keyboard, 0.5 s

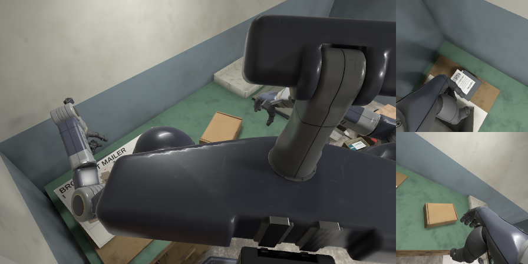R 246 652 679, -2 100 6, -37 -7 93, 66, tips 15 7 124, 21 87 126, 4 88 125, -12 88 121, -28 89 109. L -405 755 636, 56 73 39, 73 -66 17, 12, tips 15 -28 125, 15 -66 126, 6 -43 74, -10 -40 66, -21 -39 59. Base. Camera 1840, -1 74 67, 100 1 0

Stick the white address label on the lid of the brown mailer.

R> x1 L> a61 f62 s36 k6 q12 l4
